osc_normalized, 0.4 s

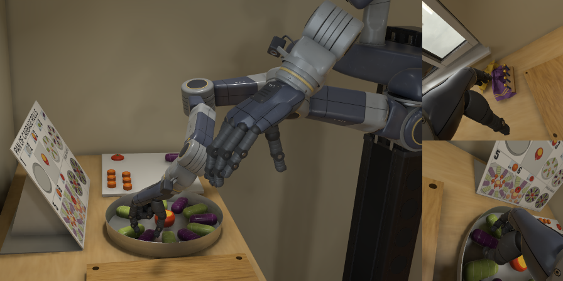R 582 -80 44, 0 -1 -100, 71 -70 0, 22, tips 15 22 124, 15 75 125, 6 44 65, -10 41 58, -22 41 52. L 580 380 387, 0 0 -100, -100 0 0, 96, tips 15 12 123, 21 -106 124, 4 -106 125, -13 -107 122, -28 -104 102. Base. Camera 945 1009 675, -41 -85 -32, -91 42 5

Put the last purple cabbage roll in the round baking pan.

[-0.141, -0.261, 0.234, 0.012, -0.004, -0.103, 0.48, 0.000, 0.000, 0.000, 0.000, -0.007, 0.000, 0.000, -0.001, 0.032, 0.001, 0.006, 0.027, 0.001, -0.012, 0.012, 0.000, 0.000, 0.000, 0.000, 0.000, 0.000, -1.00, 0.000, 0.000, 0.000, 0.000, 0.000, 0.000, 0.000, 0.000, 0.000, 0.000, 0.000, 0.000, 0.000, 0.000, 0.000, 0.000, 0.000, 0.000]
